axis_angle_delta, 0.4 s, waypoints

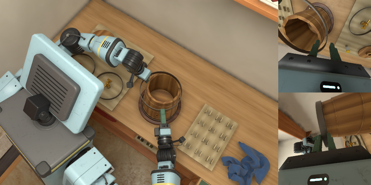R 442 -262 1135, 67 74 0, 0 0 -100, 18. L 489 -83 1172, 20 -11 -97, -15 98 -14, 34. Base. Camera 108 -437 2292, 26 26 -93, 71 -70 0

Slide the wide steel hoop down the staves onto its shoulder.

right position: 0.0 0.0 0.1; rotation: 0.79 -0.59 0.14 0.3; gripper: 0.0
left position: -4.4 -1.1 -0.4; rotation: -0.59 -0.61 0.52 30.6
base: 0.0 0.0 0.0
